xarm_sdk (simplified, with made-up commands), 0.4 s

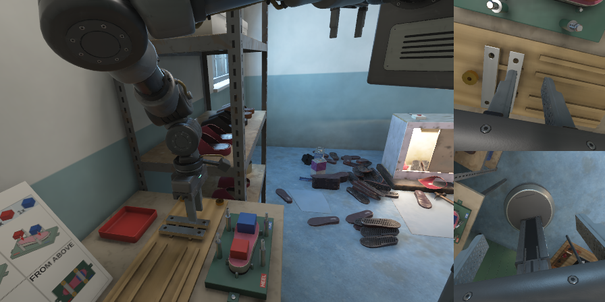R 378 -88 537, 0 0 -100, 0 -100 0, 110. L 332 490 122, 0 -1 -100, -73 68 -1, 32. Base. Camera -138 632 488, 82 -43 -38, -48 -87 -6
right.set_servo_cartesian([377.6, -87.7, 536.6, 180.0, 0.0, 0.0])
right.set_gripper_position(850)
left.set_servo_cartesian([331.5, 489.6, 122.3, -179.5, -0.2, -133.1])
left.set_gripper_position(246)
base.move(0.0, 0.0, 0.0)

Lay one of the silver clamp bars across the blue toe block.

right.set_servo_cartesian([377.0, -88.3, 536.9, 180.0, 0.0, -0.1])
left.set_servo_cartesian([395.5, 524.4, 93.2, -179.6, 0.0, -133.1])
